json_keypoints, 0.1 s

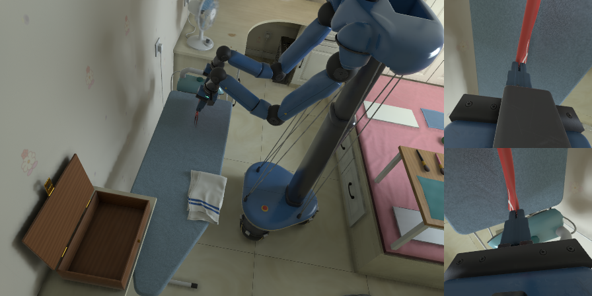R 604 -83 1015, 31 0 -95, 95 1 31, 2. L 605 104 1016, 31 0 -95, -95 -1 -31, 2. Base. Camera 474 1232 2036, -1 -66 -75, -98 -14 14
{"right": {"points": [567.4, -83.7, 1129.0, 594.1, -83.3, 1011.5, 614.8, -83.1, 1018.2]}, "left": {"points": [567.5, 104.1, 1130.2, 594.4, 104.1, 1012.8, 615.0, 104.4, 1019.5]}, "base": [0.0, 0.0, 0.000]}

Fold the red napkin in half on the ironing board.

{"right": {"points": [526.0, -74.9, 1115.0, 562.6, -74.9, 1000.3, 581.2, -74.9, 1008.0]}, "left": {"points": [526.1, 111.4, 1116.2, 562.8, 112.3, 1001.5, 581.5, 112.5, 1009.3]}, "base": [0.1, 0.0, 0.000]}
